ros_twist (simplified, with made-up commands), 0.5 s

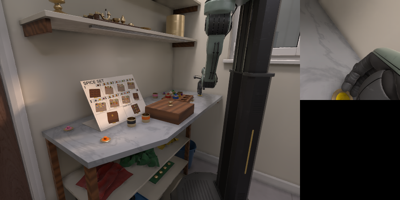R -33 -682 31, 0 0 -100, -9 -100 0, 17, tips 20 38 149, 31 74 150, 8 75 150, -14 48 80. Base. Camera 383 941 402, 6 -96 -27, -100 -6 0

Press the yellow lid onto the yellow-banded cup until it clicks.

twist: {linear: {x: -0.001, y: 0.001, z: -0.013}, angular: {x: 0.00, y: 0.00, z: 0.00}}
gripper: {position: 0.007}
thumb: {thumb_x: 0.001, thumb_y: -0.001, thumb_z: -0.001}
index: {index_x: 0.000, index_y: -0.015, index_z: 0.000}
middle: {middle_x: -0.001, middle_y: -0.012, middle_z: 0.000}
ring: {ring_x: 0.000, ring_y: 0.000, ring_z: 0.000}
cmd_vel: {linear: {x: 0.000, y: 0.000}, angular: {z: 0.000}}
